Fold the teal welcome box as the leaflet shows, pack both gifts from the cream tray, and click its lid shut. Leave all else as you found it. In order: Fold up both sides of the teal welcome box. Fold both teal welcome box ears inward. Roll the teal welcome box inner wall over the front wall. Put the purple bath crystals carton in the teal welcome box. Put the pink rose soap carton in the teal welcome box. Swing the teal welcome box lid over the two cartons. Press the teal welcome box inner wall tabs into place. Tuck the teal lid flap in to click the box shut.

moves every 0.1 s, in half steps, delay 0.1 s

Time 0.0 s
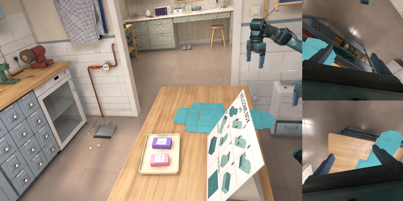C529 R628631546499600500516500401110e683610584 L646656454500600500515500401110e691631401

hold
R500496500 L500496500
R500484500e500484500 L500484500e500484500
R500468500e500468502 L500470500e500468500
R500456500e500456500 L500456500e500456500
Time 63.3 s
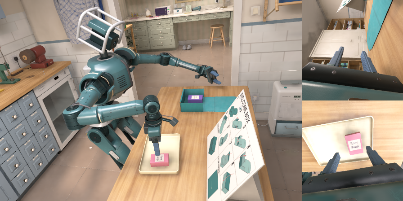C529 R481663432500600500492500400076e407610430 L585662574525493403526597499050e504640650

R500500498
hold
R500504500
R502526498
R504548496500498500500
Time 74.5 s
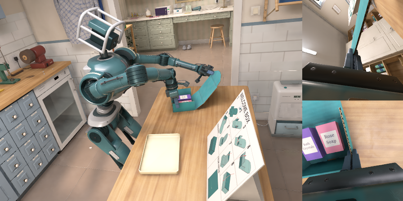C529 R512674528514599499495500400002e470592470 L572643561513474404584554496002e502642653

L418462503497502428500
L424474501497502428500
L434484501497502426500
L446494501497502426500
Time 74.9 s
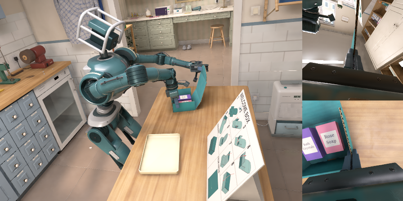C529 R512674528514599499495500400002e470592470 L555634562498469405600505496002e497643660

L456498500499502426500
L468502500499502428500
L476508500497502428500
L482510500497500426500
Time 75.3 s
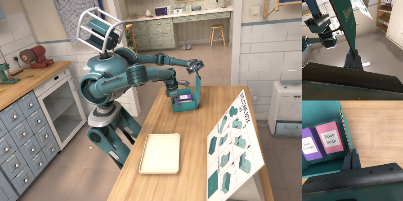C529 R513674528514599499495500400002e470592470 L546633562480473406587452496002e497644661

L486512500497500426500
L490514500497500426500
R500500500502500500512 L490516500499500428500e508488496
L490516502499500428500
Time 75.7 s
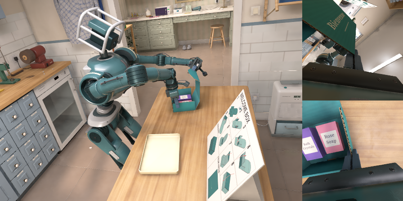C529 R513674528514599499495500400002e470592470 L542635563468484406549413498002e498644658

R500496500 L488516502497502428500
R498480500 L482518502497502428500
R494460498502502500500 L474520502497502428500
R494446488516510500500 L464524502497500426500
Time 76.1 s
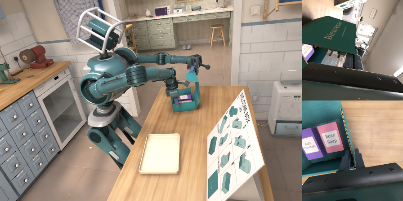C529 R513673528514599500495501400014e469592469 L539638563464501407497400500002e498643659

R494444474532522502500 L456526502497500428500
R496446454540552504500 L456524502499502440500
R497450442540580506540e423500425 L462520502500502452500
R499458448536592506540e429490445 L478512502500502472500
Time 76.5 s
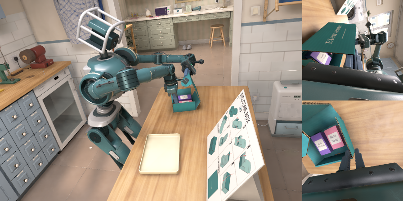C529 R511661523515597517475520405014e459591456 L531644563469516406448414503002e493643666

R502468462530588506540e446490463
R502484478518554506532e470494480
R502496494506518502500
hold
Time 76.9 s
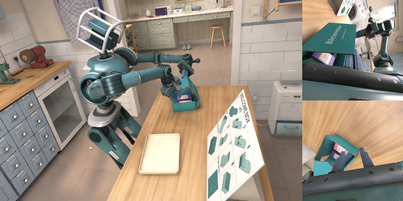C529 R511654515524593527428536441045e447589447 L528645563471519406438421503002e491643668

hold
R496502492506512498525 L484510502500500480500
R492506486516524496540 L468522502500500458500
R482510490526536498537 L458536502499500440500
